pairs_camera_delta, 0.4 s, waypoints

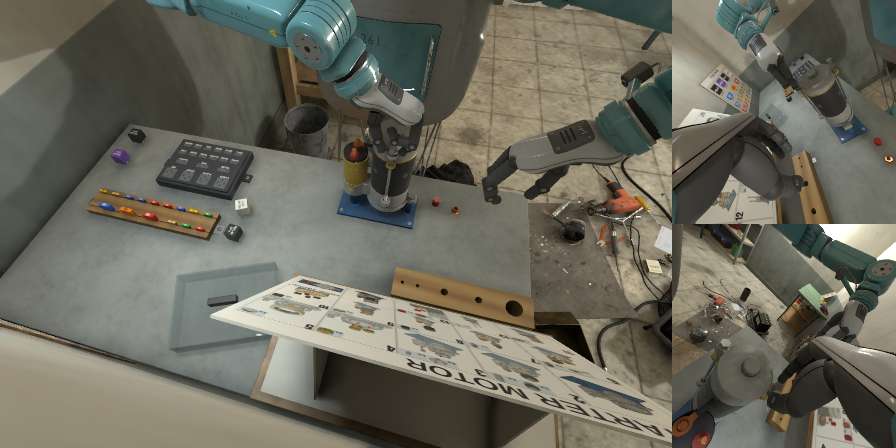R 97 -129 560, 5 52 86, 96 20 -18, 10, tips 15 29 125, 15 64 125, 6 43 75. L 266 -47 493, 4 52 85, 100 0 -4, 36, tips 15 -21 124, 24 -72 125, 6 -72 125. Base. Camera 668, -4 -52 -85

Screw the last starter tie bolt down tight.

R: position x=+1 y=+0 z=+1 rotation rx=-1.5 ry=-23.9 rz=-39.5 grip=+1 thumb thumb_x=+0 thumb_y=+0 thumb_z=+0 index index_x=+0 index_y=+0 index_z=+0 middle middle_x=+0 middle_y=+0 middle_z=+0 | L: position x=+0 y=+0 z=+0 rotation rx=+0.0 ry=-0.3 rz=-0.2 grip=+1 thumb thumb_x=+0 thumb_y=+0 thumb_z=+0 index index_x=+0 index_y=+0 index_z=+0 middle middle_x=+0 middle_y=+0 middle_z=+0 | base forward=+0 left=+0 turn_left=+0.0
